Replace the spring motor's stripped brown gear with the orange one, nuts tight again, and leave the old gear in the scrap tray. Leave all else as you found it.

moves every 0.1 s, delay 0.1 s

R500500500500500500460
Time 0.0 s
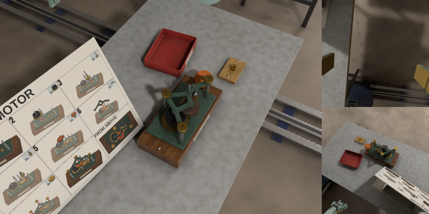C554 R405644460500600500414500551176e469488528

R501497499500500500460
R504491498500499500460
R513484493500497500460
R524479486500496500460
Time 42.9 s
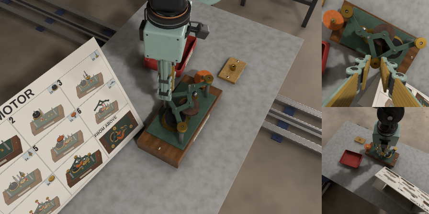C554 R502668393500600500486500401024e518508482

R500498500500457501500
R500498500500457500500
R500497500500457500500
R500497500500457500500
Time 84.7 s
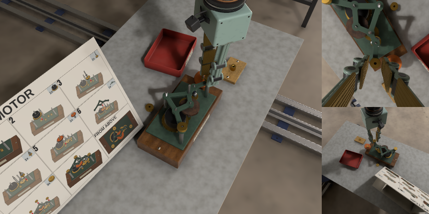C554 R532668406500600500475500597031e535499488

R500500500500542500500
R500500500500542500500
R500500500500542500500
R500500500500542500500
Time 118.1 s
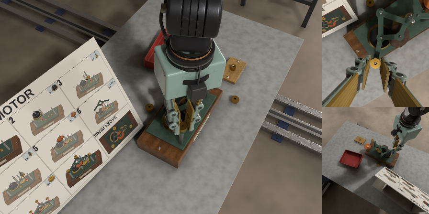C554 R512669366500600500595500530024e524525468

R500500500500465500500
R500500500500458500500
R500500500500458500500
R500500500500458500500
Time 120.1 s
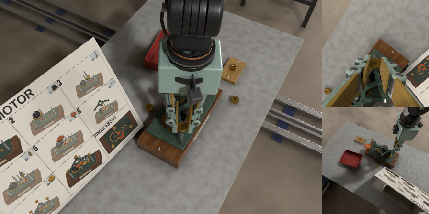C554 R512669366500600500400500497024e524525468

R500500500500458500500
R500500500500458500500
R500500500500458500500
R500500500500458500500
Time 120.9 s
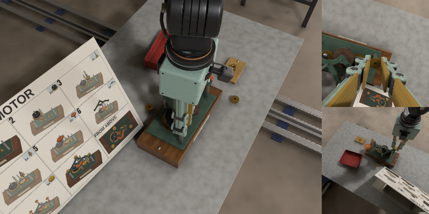C554 R512669366500600500470500405024e524525468

R500500500500464500510
R500500500500480500508
hold
R500500500500500500500
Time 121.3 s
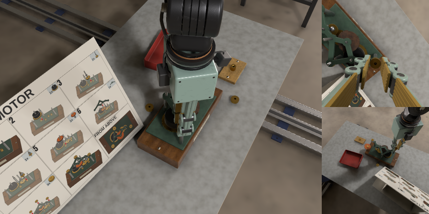C554 R512669366500600500518500402033e524525468

R500500500500507500500
R500500500500522500500
R500500500500536500500
R500500500500542500500
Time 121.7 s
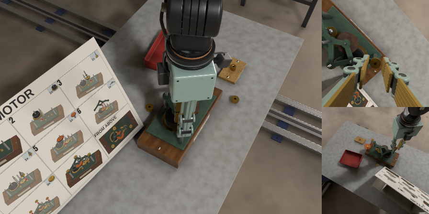C554 R512669366500600500505500400032e524525468

R500500500500542500500
R500500500500542500500
R500500500500542500500
R500500500500542500500
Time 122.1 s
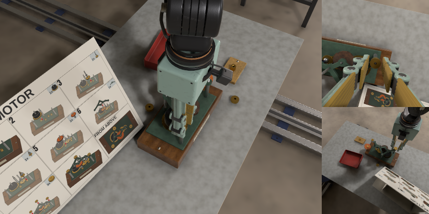C554 R512669366500600500447500415032e524525468

R500500500500542500500
R500500500500542500500
R500500500500542500500
R500500500500542500500
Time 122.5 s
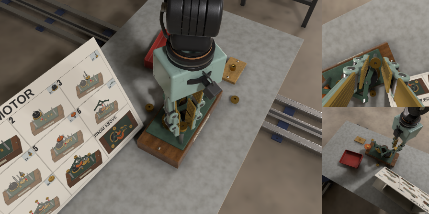C554 R512669366500600500408500462032e524525468

R500500500500542500500
R500500500500541500500
R500500500500541500500
R500500500500542500500
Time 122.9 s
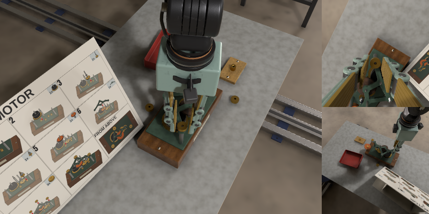C554 R512669366500600500402500522032e524525468

R500500500500542500500
R500500500500542500500
R500500500500542500500
R500500500500541500500
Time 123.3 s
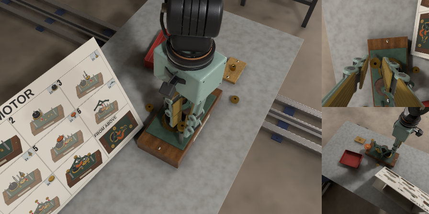C554 R512669366500600500433500574032e524525468

R500500500500542500500
R500500500500542500500
R500500500500542500500
R500500500500542500500
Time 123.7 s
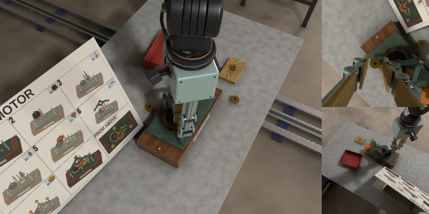C554 R512669366500600500488500599032e524525468

R500500500500542500500
R500500500500541500500
R500501500500541500500
R500500500500542500500
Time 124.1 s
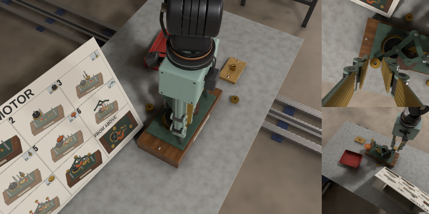C554 R512669366500600500547500588032e524525468

R500499500500542500500
R500500500500542500487
R500501500500532500500
R500500500500517500500
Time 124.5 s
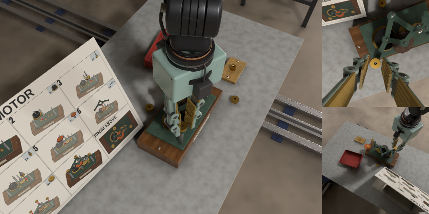C554 R512669366500600500589500545032e524525468

R500500500500506500500
hold
hold
R500500500500500500493
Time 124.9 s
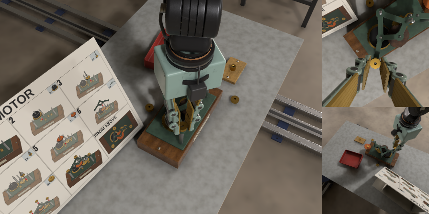C554 R512669366500600500595500530023e524525468

R500500500500500500504
hold
hold
R500500500500482500500
R500500500500465500500
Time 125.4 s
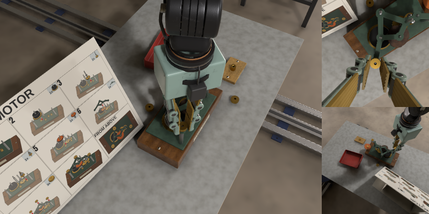C554 R512669366500600500595500530023e524525468

R500500500500458500500
R500500500500458500500
R500500500500458500500
R500500500500458500500
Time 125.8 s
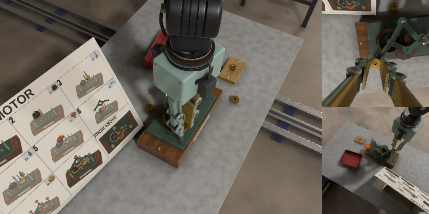C554 R512669366500600500565500576023e524525468

R500500500499458500500
R500500500500458500500
R500500500500458500500
R500500500500458500500
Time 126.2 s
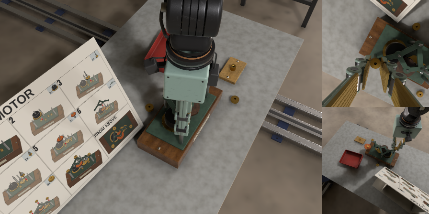C554 R512669366500600500510500600023e524525468

R500500500500458500500
R500500500500458500500
R500500500500457500500
R500500500500457500500
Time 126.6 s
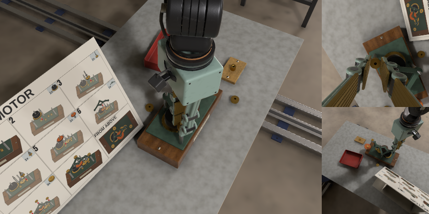C554 R512669366500600500450500587023e524525468

R500500500500458500500
R500500500500458500500
R500500500500458500500
R500500500500458500500
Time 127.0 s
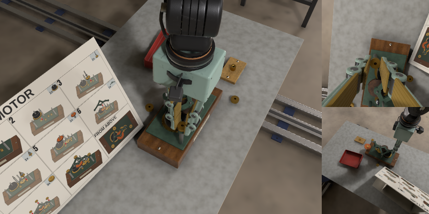C554 R512669366500600500409500542023e524525468

R500500500500458500500
R500500500500458500500
R500500500500458500500
R500500500500458500500
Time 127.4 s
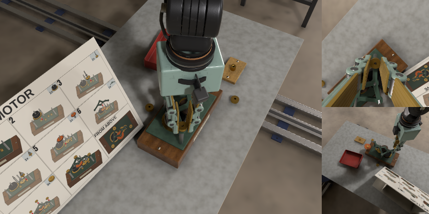C554 R512669366500600500402500481023e524525468

R500500500500458500500
R500500500500458500500
R500500500500458500500
R500500500500458500500
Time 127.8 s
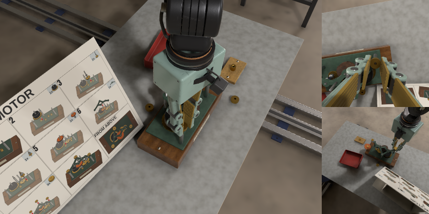C554 R512669366500600500431500428023e524525468

R500500500500458500500
R500500500500458500500
R500500500500457500500
R500500500500464500510
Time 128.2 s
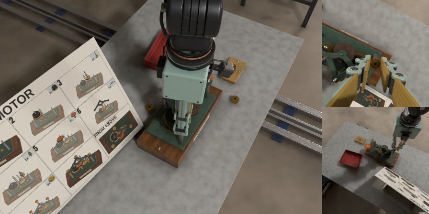C554 R512669366500600500485500401023e524525468

R500500500500480500508
hold
hold
R500500500500507500500
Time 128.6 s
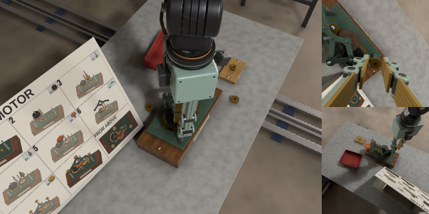C554 R512669366500600500519500402032e524525468

R500500500500522500500
R500500500500536500500
R500500500500542500500
R500500500500542500500
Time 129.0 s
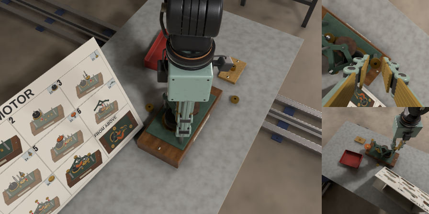C554 R512669366500600500490500400031e524525468

R500500500500542500500
R500500500500542500500
R500500500500542500500
R500500500500542500500
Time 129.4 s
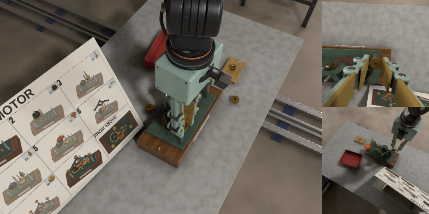C554 R512669366500600500435500424031e524525468

R500500500500542500500
R500499500500542500500
R500500500500542500500
R500500500500542500500
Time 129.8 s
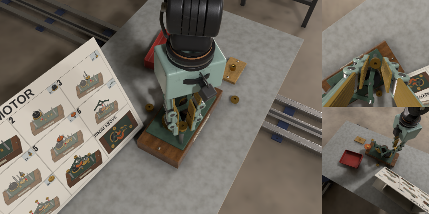C554 R512669366500600500403500476031e524525468

R500500500500541500500
R500500500500542500500
R500500500500542500500
R500500500500542500500
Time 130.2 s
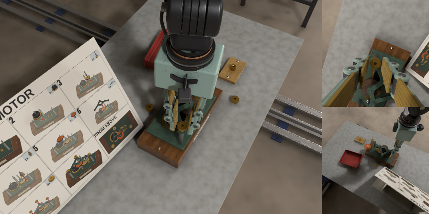C554 R512669366500600500407500536031e524525468

R500500500500542500500
R500500500500542500500
R500500500500541500500
R500500500500542500500
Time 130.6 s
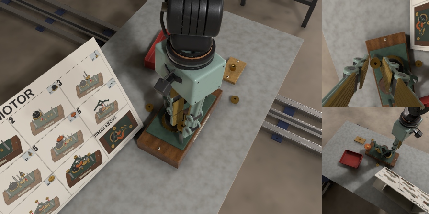C554 R512669366500600500445500583031e524525468

R500500500500542500500
R500500500500542500500
R500500500500541500500
R500500500500542500500
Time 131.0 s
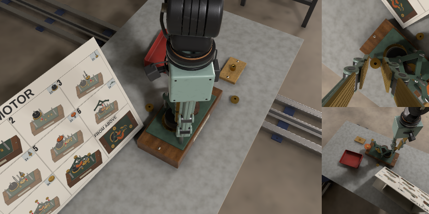C554 R512669366500600500503500600031e524525468

R500501500500542500500
R500500500500542500500
R500500500500542500500
R500500500500542500500
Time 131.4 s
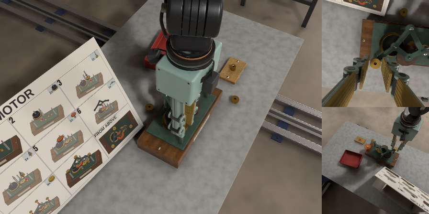C554 R512669366500600500560500580031e524525468

R500500500500541500488
R500500500500532500500
R500500500500517500500
R500500500500506500500
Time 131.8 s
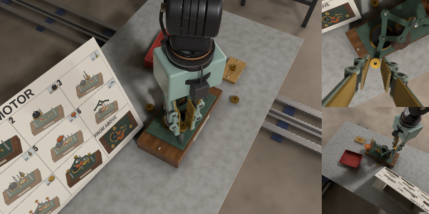C554 R512669366500600500593500535024e524525468

R500500500500501500492
hold
hold
R500500500500500500504
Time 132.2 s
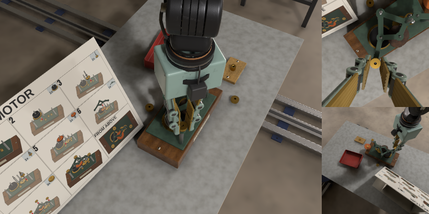C554 R512669366500600500595500530024e524525468

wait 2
R500500500500483500500
R500500500500466500500
R500500500500457500500
R500500500500457500500
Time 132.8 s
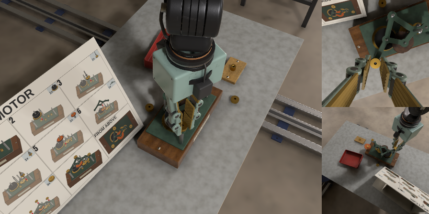C554 R512669366500600500581500558024e524525468

R500500500500458500500
R500500500500458500500
R500500500500458500500
R500499500500458500500
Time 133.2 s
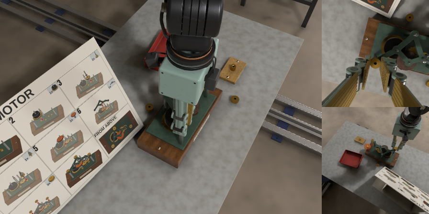C554 R512669366500600500532500595024e524525468

R500499500500458500500
R500499500500458500500
R500499500500458500500
R500499500500457500500
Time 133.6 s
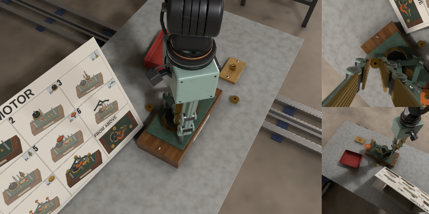C554 R512668366500600500471500596024e524525468

R500499500500457500500
R500499500500458500500
R500499500500458500500
R500499500500458500500
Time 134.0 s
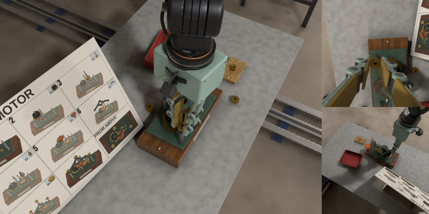C554 R512668366500600500421500561024e524525468

R500499500500458500500
R500499500500458500500
R500499500500457500500
R500499500500457500500
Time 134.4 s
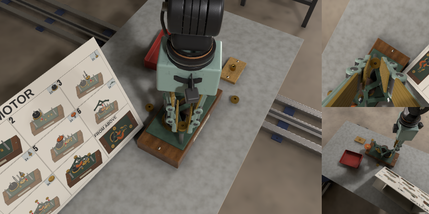C554 R512668366500600500400500504024e524525468

R500499500500458500500
R500498500500458500500
R500498500500458500500
R500498500501458500500
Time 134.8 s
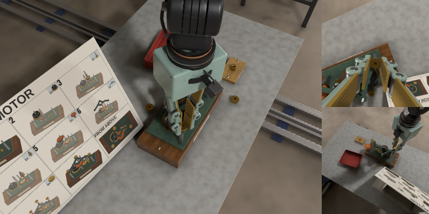C554 R512668366500600499416499445024e524524468

R500498500501458500500
R500498500500458500500
R500498500499457499500
R500498500500457500500
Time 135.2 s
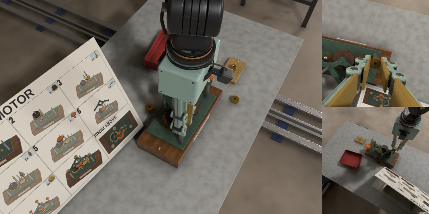C554 R512668366500600500464500407024e524525468

R500498500500458500500
R500498500500458501500
R500498500500458500500
R500498500500458500500
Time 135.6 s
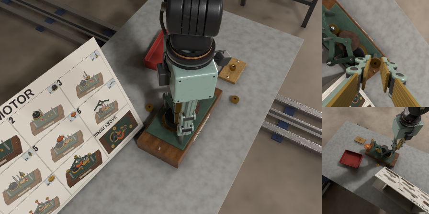C554 R512668366500600500524500403024e524525468

R500498500500457500500
R500498500500458500500
R500500500500458500500
R500500501500458500500
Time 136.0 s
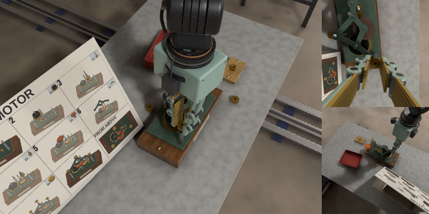C554 R512668366500600500576500435024e524525468

R500499501500468500500
R500498500500485500500
R500498500
R500497500
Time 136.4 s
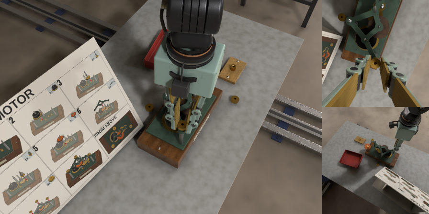C554 R512667366500600500594500467024e524524468

hold
hold
R500500500
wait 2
R500497500
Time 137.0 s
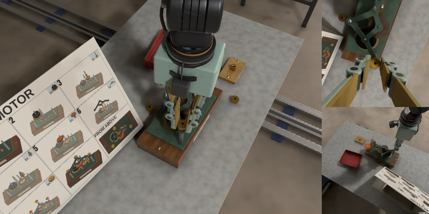C554 R512667366500600500594500466024e524524469

R500492500
R497494494500502500500
R492501486500506500500
R486514476501510500500
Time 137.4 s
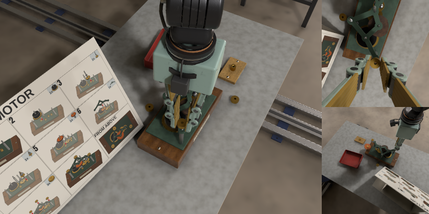C554 R511664365500600500594500465024e524523469

R481523467500514500500
R479533462499517500500
R479540463498518500500
R483546469497518501500
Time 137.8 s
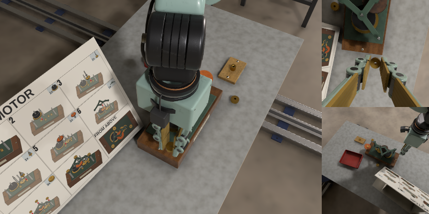C554 R504674352501600502584501446024e519541459

R487549477497518501500
R492544486497515501500
R496534493497511501500
R499522498498506501500
